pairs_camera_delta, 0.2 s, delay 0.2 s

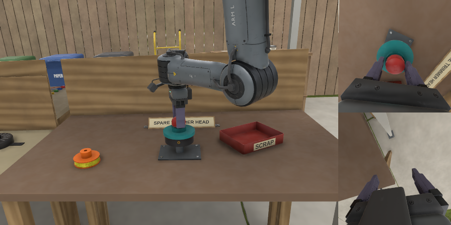R 667 46 784, 5 94 33, 97 4 -25, 94. L 34 29 940, 5 94 33, -15 -32 93, 57. Base. Camera 467, -5 -94 -33

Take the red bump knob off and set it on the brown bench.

R: position x=+0 y=+0 z=+0 | L: position x=-1 y=+0 z=+0 rotation rx=+2.5 ry=+48.3 rz=+17.1 | base forward=+0 left=+0 turn_left=+0.0
